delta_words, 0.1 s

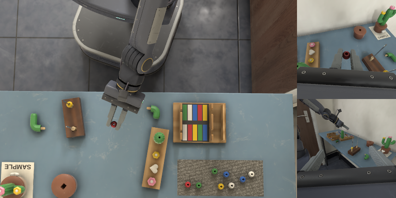R -518 1157 447, 77 11 -63, -63 -11 -77, 110. L -105 1240 92, -33 56 -76, -92 0 39, 19. Base. Camera 1434, 0 99 13, 100 0 0

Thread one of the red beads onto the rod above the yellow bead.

R right 0 tipaway 0 L left 49 up 6 away 23 cw 3 close 4
